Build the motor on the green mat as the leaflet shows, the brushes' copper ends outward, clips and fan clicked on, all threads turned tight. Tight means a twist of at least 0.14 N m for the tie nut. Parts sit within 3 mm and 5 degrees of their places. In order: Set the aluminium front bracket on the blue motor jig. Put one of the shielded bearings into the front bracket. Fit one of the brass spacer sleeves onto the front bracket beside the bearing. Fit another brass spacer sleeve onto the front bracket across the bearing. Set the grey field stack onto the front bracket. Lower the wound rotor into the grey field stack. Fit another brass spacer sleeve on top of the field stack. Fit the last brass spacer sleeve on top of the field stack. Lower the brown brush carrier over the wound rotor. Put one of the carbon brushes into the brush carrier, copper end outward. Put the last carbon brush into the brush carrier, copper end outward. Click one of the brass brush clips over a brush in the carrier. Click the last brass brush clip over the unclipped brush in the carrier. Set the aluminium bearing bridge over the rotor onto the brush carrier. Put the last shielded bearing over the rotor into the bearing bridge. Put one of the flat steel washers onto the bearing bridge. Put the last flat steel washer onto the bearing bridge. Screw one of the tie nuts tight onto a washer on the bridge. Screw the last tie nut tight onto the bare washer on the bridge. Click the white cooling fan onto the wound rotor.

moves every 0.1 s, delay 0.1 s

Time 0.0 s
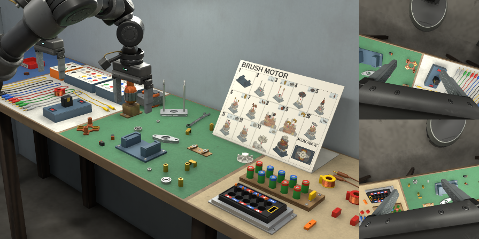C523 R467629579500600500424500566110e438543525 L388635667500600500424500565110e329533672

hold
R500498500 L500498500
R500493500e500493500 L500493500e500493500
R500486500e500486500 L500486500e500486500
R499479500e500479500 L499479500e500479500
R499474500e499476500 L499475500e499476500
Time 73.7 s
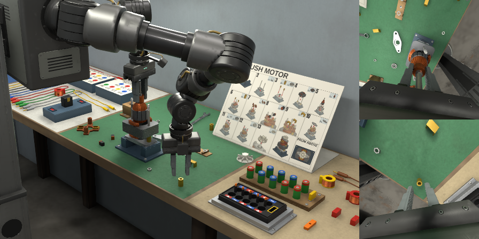C523 R501685581500600501599500513030e530581539 L467648642500600500441500419029e446549691

hold
hold
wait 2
L499498499
L500499499
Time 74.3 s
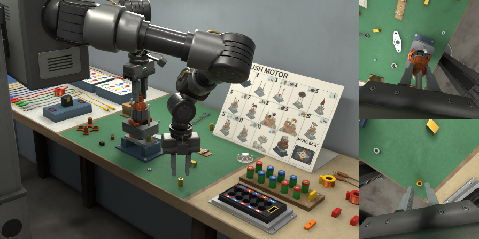C523 R501685581500600501599500513030e530581539 L467648642500600500441500419029e446549691

L500500498
L500500498
L499501498
L499502500
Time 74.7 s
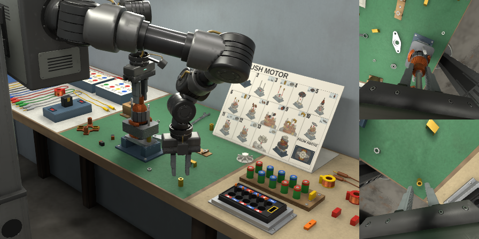C523 R501685581500600501599500513030e530581539 L467650641500600500441500419029e446550690

L499502500
L499502500
L499502500
L499502500
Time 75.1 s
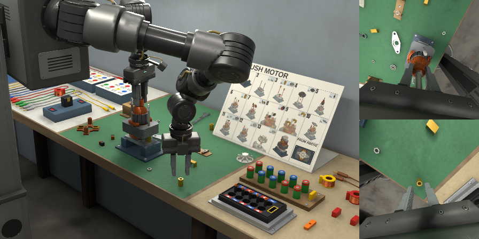C523 R501685581500600501599500513030e530581539 L467652641500600500441500419029e447551690

L499501500
L499500500
hold
hold
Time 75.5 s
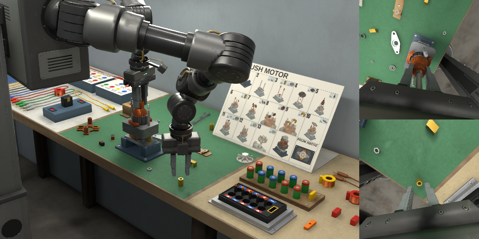C523 R501685581500600501599500513030e530581539 L467653641500600500441500419029e447553690

hold
L499500499
L499505499
L499512500
L499515500
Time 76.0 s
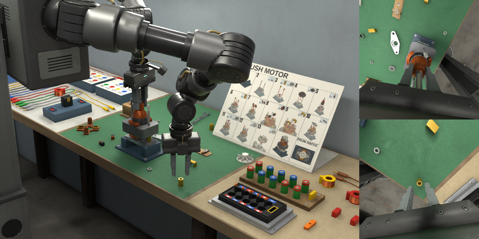C523 R501685581500600501599500513030e530581539 L467655641500600500441500419029e447554690

L499513500
L499506500
L499500500
L499501500500500500510
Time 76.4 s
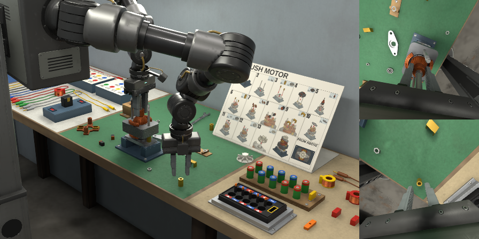C523 R501685581500600501599500513030e530581539 L467661641500600500441500419029e448559689

hold
hold
L499501500
hold
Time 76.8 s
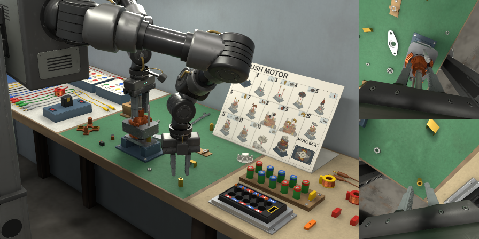C523 R501685581500600501599500513030e530581539 L467661641500600500441500419039e448559689

hold
hold
R501506502
R502513504
R501518503
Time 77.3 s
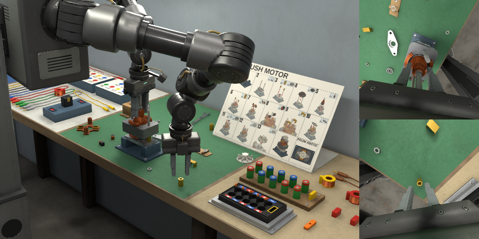C523 R501686581500600501599500513030e530581539 L467661641500600500441500419039e448559689

R501517501
R500511500
hold
hold
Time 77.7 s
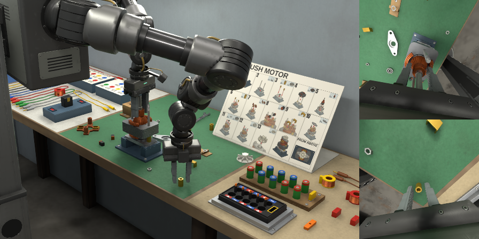C523 R502692582500600500599500513030e530586540 L467661641500600500441500419039e448559689

R499500500500499500482
hold
hold
hold
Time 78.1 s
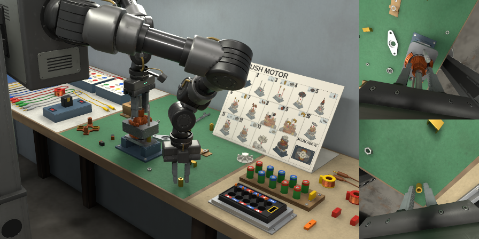C523 R502693582500600501599500514017e529586540 L467661641500600500441500419039e448559689

hold
hold
R500496500 L499496500
R500490501 L500490500
R499479502 L500478500
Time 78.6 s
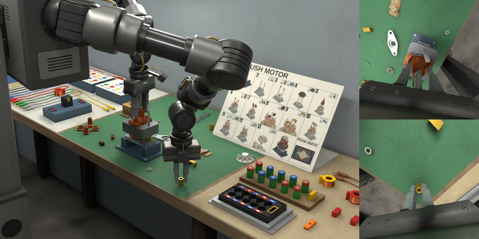C523 R502692582500600501599500514015e530586540 L467660641500600500441500420039e448559689

R497470505 L499468501
R494461510 L497461502500501500500e494465505
R491456516 L494462505500503500540e492466507
R487456524 L488475512500506500540
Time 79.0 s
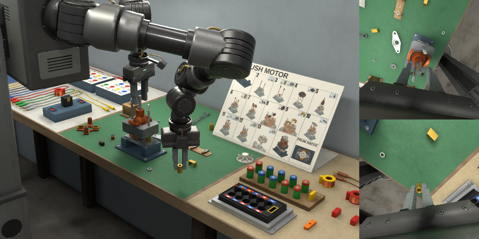C523 R500679585500600501599500514015e531579541 L467648642500600500440500420039e446550691

R484460530e505472542 L481492518500510500540
R481462536e503470551 L475510527500513500540
R479464540 L469522532500516500530
R477465542 L465528535500518501500
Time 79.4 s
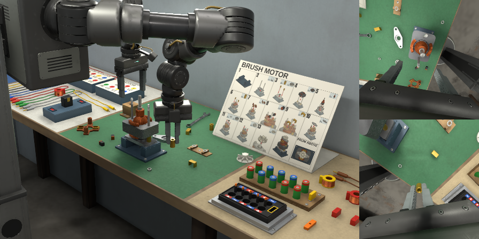C523 R494663596500600501599500514015e533568556 L459646650500600500429500429090e442544697

R477465542 L462528537500520500500
R477464541 L462528537500520500500
R477466540 L462527537500520500500
R478470541e482471543 L462528537500520500500
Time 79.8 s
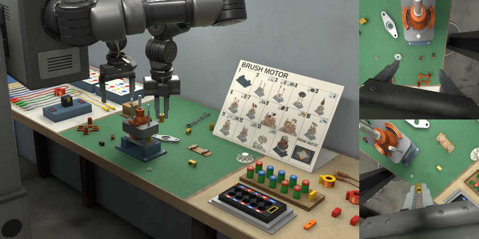C523 R485649613500600501599500514015e529556577 L444657664500600500413500451098e435552711

R479476539e482477539 L461528538500520500500
R481487535e484487533 L462528537500519500500e458530539
R484496529e487497527 L463526537500519500500e452532539
R489504519e491504519 L465524534500518500500e448535535
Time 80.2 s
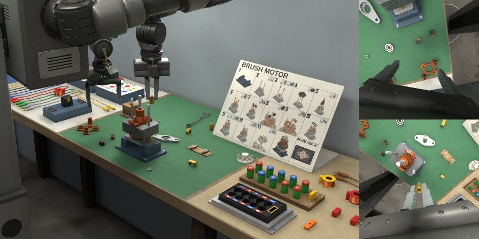C523 R477642628500600500599500514015e522547593 L429668679500600499403500476098e422563727

R494505512e495504511 L469519530501517500500e450527531
R497504504501500500500e498503505 L476513523501513500500
R500502501 L482507518501510500500
L490503511500506500500
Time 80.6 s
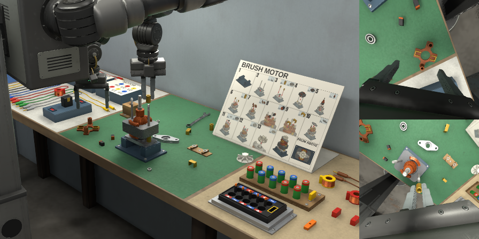C523 R475643632500600501599500514015e519549599 L418675690500600500400500496098e403574739

L494501506
L498500502500501500500
hold
hold
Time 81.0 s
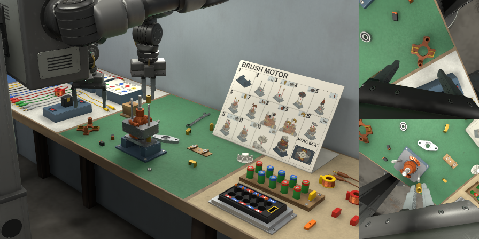C523 R475643632500600501599500514015e519549599 L416676692500600500400500501098e397574741

hold
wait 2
L501500500
hold
hold
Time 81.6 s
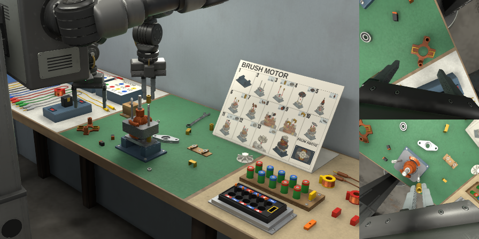C523 R475643632500600501599500514015e519549599 L416676692500600500400500501098e397574741

hold
L500500499
R499501501
R499501502
R499502504
R499503504
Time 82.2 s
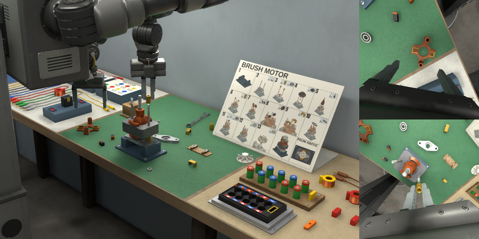C523 R475644632500600501599500514015e519549600 L416676692500600500400500501098e398574741

R499503504
R500504503
R500504502
R500505500
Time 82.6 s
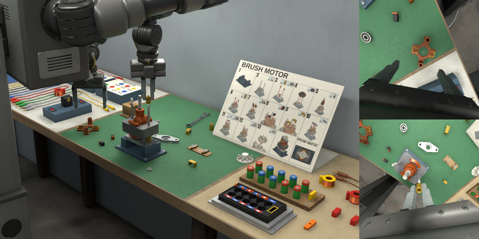C523 R475645634500600501599500514015e519550601 L416676692500600500400500501098e398574741

R500505499
R500505499
R500504500
hold
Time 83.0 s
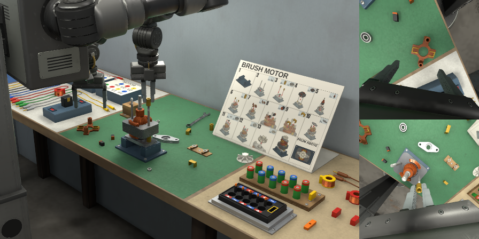C523 R475647634500600501599500514015e519552601 L416676692500600500400500501098e398574741

hold
hold
R500506500
R500513500
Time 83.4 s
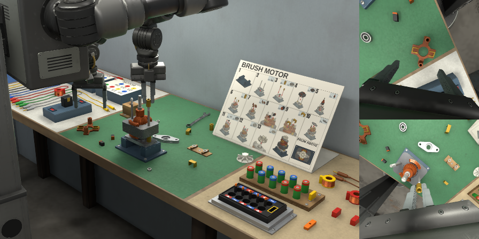C523 R475647634500600501599500514015e519553601 L416676692500600500400500501098e398574741

R500523499
R500529500
R500533499
R500530500
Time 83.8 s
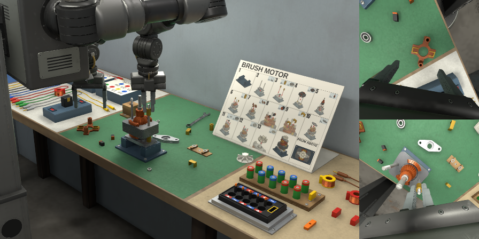C523 R475657634500600501599500514015e519560602 L416676692500600500400500501098e398574741

R500523500
R499514500
R500506500
R499502499500500500510
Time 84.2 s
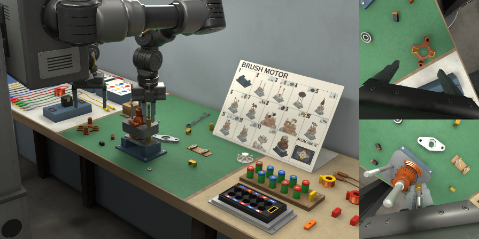C523 R475665634500600501599500514015e518568602 L416676692500600500400500501098e398574741

R500501499
hold
hold
hold
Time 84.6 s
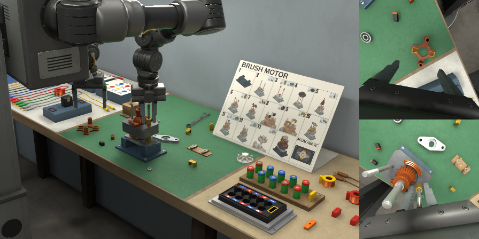C523 R475666634500600501599500514025e518568602 L416676692500600500400500501098e398574741

hold
R499494500
R500487500
R500474500e501476500 Le500500500
R500464500e502466498
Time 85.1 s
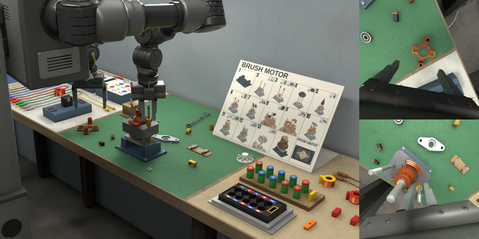C523 R475662634500600501599500514025e518567602 L416676692500600500400500501098e398574741

R499458500
R500460500
R500468500
R500479500
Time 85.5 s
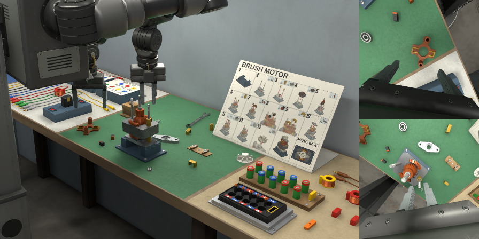C523 R474648634500600501599500514025e519553601 L416676692500600500400500501098e398574741

R500491499
R500497500
hold
hold
B504500500
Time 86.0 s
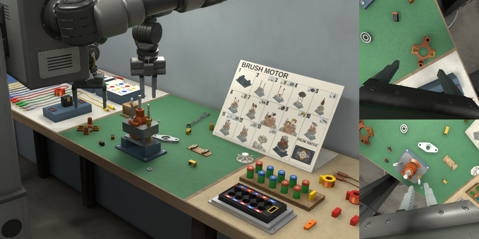C523 R475643634500600501599500514025e519549600 L416676692500600500400500501098e398574741

B516500500
B532500500
B544500501
B547500501
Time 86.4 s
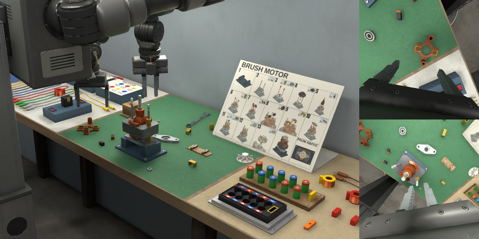C523 R476642636501600502599499514025e523549604 L418675694501600500400501501098e403574745

B541500501
B527500500
hold
hold
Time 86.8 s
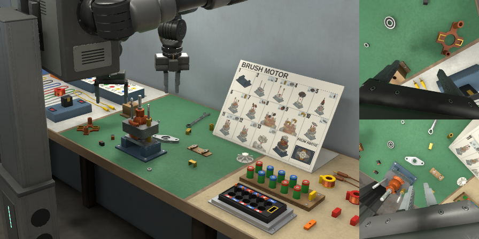C523 R495644650499600500599501514025e537549614 L436677707499600499400499500098e415574755

hold
hold
hold
hold
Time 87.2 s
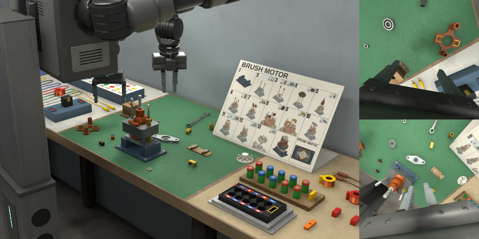C523 R492643647500600501599499515025e536548615 L433676705500600500400500501098e416574755

hold
hold
hold
hold
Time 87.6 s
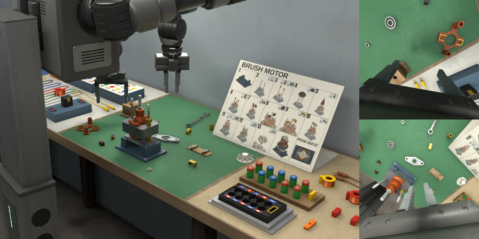C523 R494644649500600501599500514025e537549614 L435676707500600499400500500098e416574755

hold
R502502501500501500505
R505505504500504500500
R507508506500509500500
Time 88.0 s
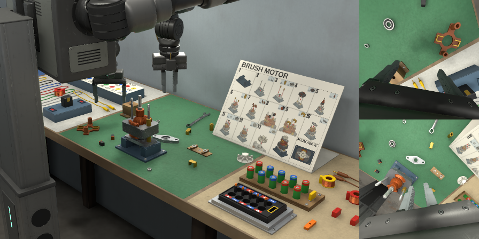C523 R492643648500600501599499514025e537549614 L433676705501600500400501500098e416574755

R508511508500514500500
R511514511500521500500
R515517514500527500500
R519520518500533500500
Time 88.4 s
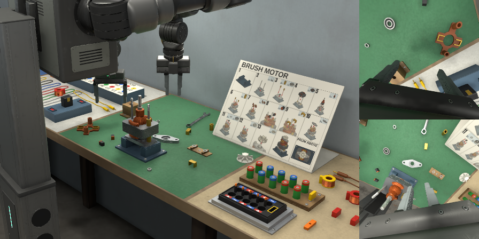C523 R496647651500600501600500496030e537553615 L434676706500600500400500500098e416574755

R522521521500536500500
R522520521500538500500
R522519521500538500500
R521519521500538499500
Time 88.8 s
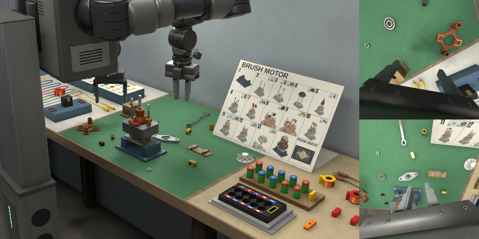C523 R504655659500600500587500450030e537561615 L434676706500600500400500500098e416574755

R522519521500538499500
R522520521501538499500e494517508
R523520521501538500500
R522520521500538500500
